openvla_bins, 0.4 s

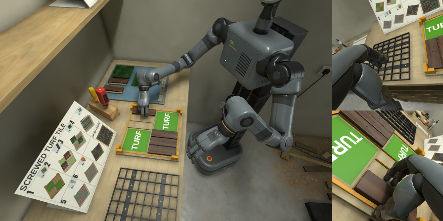R -124 0 1069, -1 64 77, -12 76 -63, 55, tips 17 11 124, 27 82 125, 6 82 125, -13 40 67. L 150 157 690, 0 63 77, 93 -29 24, 96, tips 17 13 122, 29 -106 123, 6 -107 125, -18 -107 121. Base. Camera 1726, 0 -63 -77

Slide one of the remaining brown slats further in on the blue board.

126 117 119 128 128 128 146 128 128 128 128 128 128 128 129 128 128 128 128 128 128 128 128 128 128 255 128 128 128 128 128 128 128 128 128 128 128 128 128 128 128
